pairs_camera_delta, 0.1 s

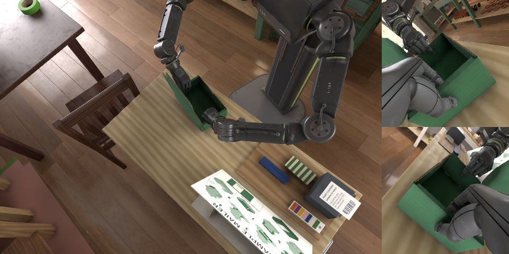R -18 -187 1201, 16 46 87, 56 68 -47, 0, tips 14 31 104, 14 46 103, 5 38 50, -8 36 47, -18 35 43. L 95 -34 1118, 3 24 97, 51 83 -22, 2, tips 14 -28 104, 14 -46 103, 5 -39 52, -9 -36 47, -19 -35 43. Base. Camera 1071, -11 -38 -92

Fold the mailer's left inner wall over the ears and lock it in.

R: position x=+2 y=+3 z=+10 rotation rx=+0.5 ry=+0.3 rz=-0.1 grip=+1 thumb thumb_x=+4 thumb_y=+33 thumb_z=-19 index index_x=+6 index_y=-26 index_z=-16 middle middle_x=+0 middle_y=-1 middle_z=+3 ring ring_x=+0 ring_y=+0 ring_z=+0 little little_x=+0 little_y=+0 little_z=+0 | L: position x=+0 y=+1 z=+1 rotation rx=+0.0 ry=+0.0 rz=-0.3 grip=-1 thumb thumb_x=+4 thumb_y=-33 thumb_z=-19 index index_x=+5 index_y=+23 index_z=-13 middle middle_x=+0 middle_y=+1 middle_z=+0 ring ring_x=+0 ring_y=+0 ring_z=+0 little little_x=+0 little_y=+0 little_z=+0 | base forward=+0 left=+0 turn_left=+0.0
